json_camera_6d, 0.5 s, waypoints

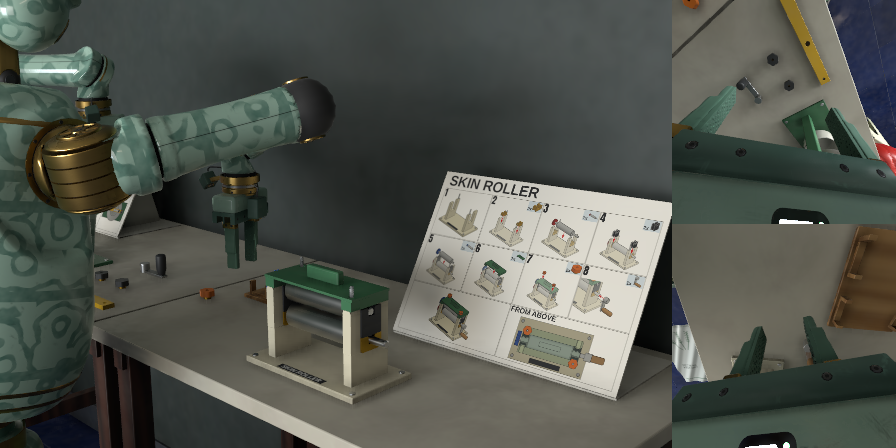R -167 60 1598, 1 98 22, 45 -20 87, 47. L -474 -97 1793, 2 97 22, -100 2 1, 110. Base. Camera 547, -1 -97 -23
{"right": {"position": [-0.167, 0.060, 1.598], "rotation": [-0.891, -0.096, 0.444, 0.454, -0.200, 0.868], "gripper": 0.047}, "left": {"position": [-0.474, -0.097, 1.793], "rotation": [-0.007, 0.224, -0.975, -1.000, 0.019, 0.011], "gripper": 0.110}, "base": [0.000, 0.000, 0.000]}

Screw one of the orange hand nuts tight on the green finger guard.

{"right": {"position": [-0.258, 0.099, 1.755], "rotation": [-0.986, -0.032, 0.163, 0.166, -0.225, 0.960], "gripper": 0.047}, "left": {"position": [-0.474, -0.097, 1.793], "rotation": [-0.007, 0.222, -0.975, -1.000, 0.020, 0.012], "gripper": 0.110}, "base": [0.000, 0.000, 0.000]}
